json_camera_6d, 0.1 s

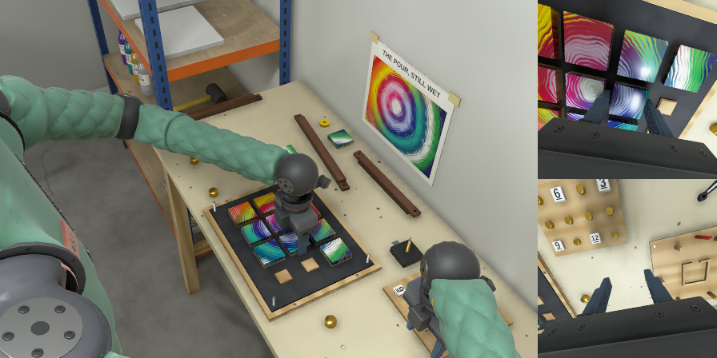R 284 290 1012, 1 71 70, 47 61 -63, 57. L 59 140 1284, 1 72 69, 47 61 -64, 57. Base. Camera 1029, -1 -72 -70
{"right": {"position": [0.284, 0.290, 1.012], "rotation": [0.884, -0.334, 0.328, 0.468, 0.615, -0.635], "gripper": 0.057}, "left": {"position": [0.059, 0.140, 1.284], "rotation": [0.881, -0.333, 0.337, 0.473, 0.610, -0.636], "gripper": 0.057}, "base": [0.000, 0.000, 0.000]}

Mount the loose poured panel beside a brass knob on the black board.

{"right": {"position": [0.284, 0.290, 1.012], "rotation": [0.884, -0.334, 0.329, 0.468, 0.615, -0.635], "gripper": 0.057}, "left": {"position": [0.059, 0.115, 1.265], "rotation": [0.881, -0.333, 0.336, 0.473, 0.609, -0.636], "gripper": 0.057}, "base": [0.000, 0.000, 0.000]}
